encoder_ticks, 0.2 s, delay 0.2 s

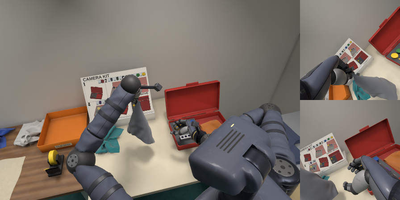R joints 87 48 -103 138 8 -80 168, 517 -84 201, 58 67 -47, 75 -66 0, 40, tips 15 20 124, 21 74 125, 4 75 125, -13 75 122, -28 76 110. L joints 101 27 -63 90 66 -92 35, 597 79 398, 15 7 -99, -92 37 -12, 0, tips 12 -49 123, 21 -53 126, 1 -50 126, -13 -47 122, -28 -49 109. Torso joints 648. Base. Camera -77 249 977, 72 -26 -64, -39 -92 -7
3034,2590,881,3613,2142,1136,3955,40,15,20,124,21,74,125,4,75,125,-13,75,122,-28,76,110,3198,2350,1331,3076,2803,998,2446,0,12,-49,123,21,-53,126,1,-50,126,-13,-47,122,-28,-49,109,648,0,0,2048

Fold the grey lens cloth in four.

3033,2590,881,3613,2142,1135,3955,40,15,20,124,21,74,125,4,74,125,-13,74,122,-28,77,110,3175,2384,1351,3114,2826,1063,2296,0,20,-78,105,18,-30,115,5,-40,120,-13,-48,122,-28,-49,109,648,0,0,2048
